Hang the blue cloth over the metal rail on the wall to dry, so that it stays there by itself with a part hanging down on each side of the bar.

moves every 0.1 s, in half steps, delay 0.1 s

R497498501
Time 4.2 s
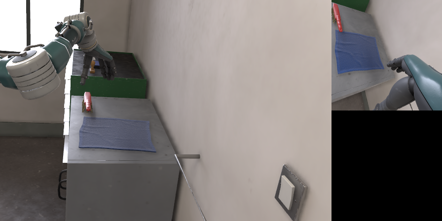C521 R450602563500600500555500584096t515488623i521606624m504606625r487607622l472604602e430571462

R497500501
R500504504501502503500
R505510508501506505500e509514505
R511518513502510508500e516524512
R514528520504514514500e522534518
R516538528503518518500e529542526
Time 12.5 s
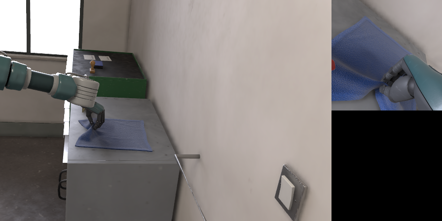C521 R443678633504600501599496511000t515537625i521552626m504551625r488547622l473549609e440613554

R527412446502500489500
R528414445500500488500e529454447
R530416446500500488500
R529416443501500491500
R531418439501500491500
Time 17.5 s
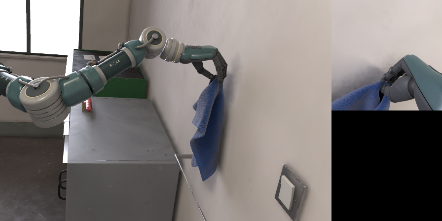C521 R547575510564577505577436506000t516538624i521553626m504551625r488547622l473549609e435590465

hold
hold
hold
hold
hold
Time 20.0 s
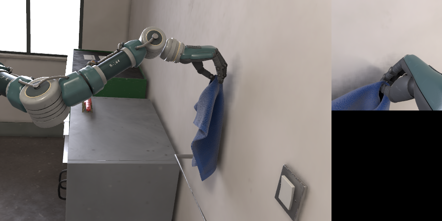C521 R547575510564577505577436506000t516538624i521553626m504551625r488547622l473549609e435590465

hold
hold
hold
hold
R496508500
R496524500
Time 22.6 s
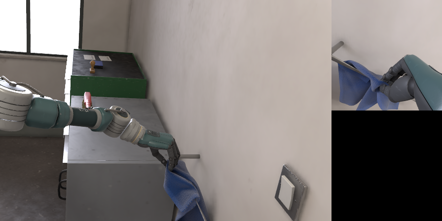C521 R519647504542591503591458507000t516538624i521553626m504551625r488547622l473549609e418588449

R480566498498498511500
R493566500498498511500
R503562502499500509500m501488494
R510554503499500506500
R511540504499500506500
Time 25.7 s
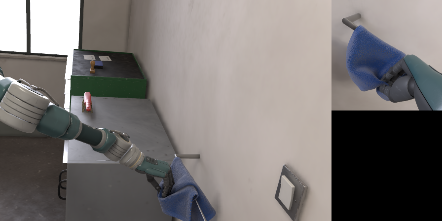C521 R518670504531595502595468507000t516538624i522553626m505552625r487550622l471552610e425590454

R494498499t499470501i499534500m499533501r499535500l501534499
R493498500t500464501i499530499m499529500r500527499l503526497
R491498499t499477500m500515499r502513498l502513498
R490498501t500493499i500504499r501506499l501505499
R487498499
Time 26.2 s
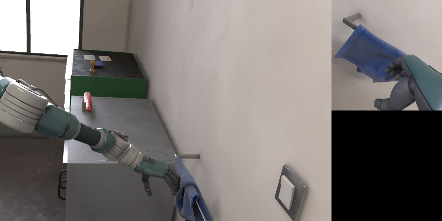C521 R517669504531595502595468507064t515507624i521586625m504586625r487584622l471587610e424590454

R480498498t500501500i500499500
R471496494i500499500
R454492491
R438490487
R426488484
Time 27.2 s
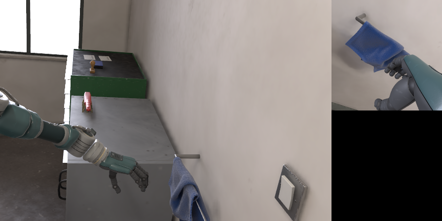C521 R490666498532595502595468507063t515508624i521585625m504586625r487586622l472588609e405587440

R484500500
R495500501
hold
hold
hold
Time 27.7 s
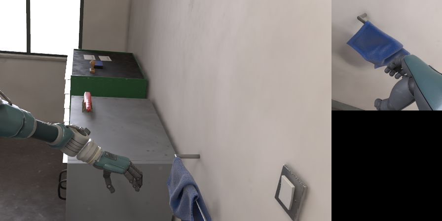C521 R488666497531595502595468507063t515508624i521585625m504586625r487586622l472588609e403586440

hold
R499498502
hold
R499498502
hold
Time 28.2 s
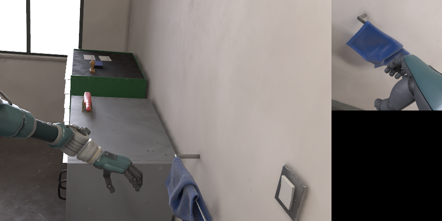C521 R488666497531595502595469507063t515508624i521585625m504586625r487586622l472588609e403586440

R499498502
hold
hold
hold
hold
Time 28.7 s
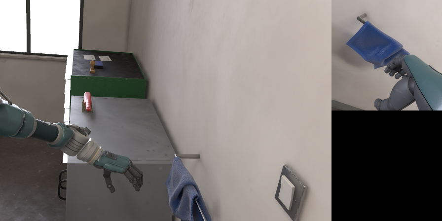C521 R488665497531595502595468507063t515508624i521585625m504586625r487586622l472588609e403586440

hold
hold
hold
hold
hold
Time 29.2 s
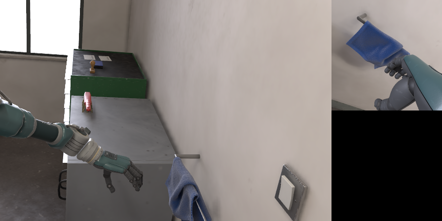C521 R488665497531595502595468507063t515508624i521585625m504586625r487586622l472588609e403586440

hold
hold
hold
hold
hold
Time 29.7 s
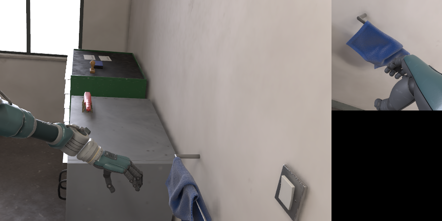C521 R488665497531595502595468507063t515508624i521585625m504586625r487586622l472588609e403586440

done
